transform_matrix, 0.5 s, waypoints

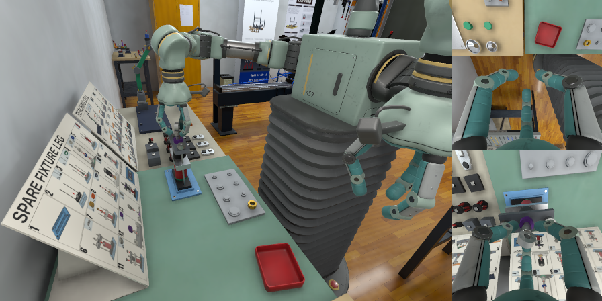R 523 -126 210, 0 0 -100, 59 81 0, 32, tips 0 -24 146, 20 12 146, -21 12 147. L 328 366 302, -1 -1 -100, 49 -87 0, 36, tips 0 26 146, 22 -13 147, -22 -13 147. Base. Camera 630 490 505, -35 -79 -51, -92 38 4
right matrix: -0.810 0.586 -0.001 0.523 0.586 0.810 -0.001 -0.126 0.000 -0.002 -1.000 0.210; gripper: 0.032; thumb: 0.000 -0.024 0.146; index: 0.020 0.012 0.146; middle: -0.021 0.012 0.147
left matrix: 0.869 0.494 -0.005 0.328 0.494 -0.869 -0.005 0.366 -0.007 0.002 -1.000 0.302; gripper: 0.036; thumb: 0.000 0.026 0.146; index: 0.022 -0.013 0.147; middle: -0.022 -0.013 0.147
base: 0.000 0.000 0.000

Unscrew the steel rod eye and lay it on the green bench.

right matrix: -0.812 0.584 -0.002 0.524 0.584 0.812 -0.001 -0.126 0.001 -0.002 -1.000 0.210; gripper: 0.002; thumb: 0.000 -0.012 0.145; index: 0.010 0.006 0.145; middle: -0.012 0.007 0.145
left matrix: 0.869 0.494 -0.005 0.328 0.494 -0.869 -0.006 0.366 -0.007 0.002 -1.000 0.302; middle: -0.023 -0.013 0.147
